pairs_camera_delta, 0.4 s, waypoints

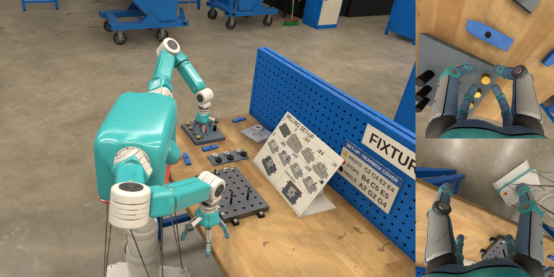R -8 319 1218, -7 85 53, -12 -53 84, 126, tips 0 -73 123, 72 0 123, 0 72 123, -72 0 123. L -30 -28 1964, -6 85 53, 11 53 -84, 43, tips 0 28 123, 28 0 123, 0 -28 123, -28 0 123. Base. Camera 1079, 6 -85 -53

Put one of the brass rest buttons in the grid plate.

R: thumb thumb_x=+0 thumb_y=+0 thumb_z=+0 index index_x=+0 index_y=+0 index_z=+0 middle middle_x=+0 middle_y=+0 middle_z=+0 | L: position x=-6 y=-6 z=+0 rotation rx=-0.3 ry=+4.2 rz=+2.7 grip=+1 thumb thumb_x=+0 thumb_y=+0 thumb_z=+0 index index_x=+0 index_y=+0 index_z=+0 middle middle_x=+0 middle_y=+0 middle_z=+0 ring ring_x=+0 ring_y=+0 ring_z=+0 | base forward=+0 left=+0 turn_left=+0.0
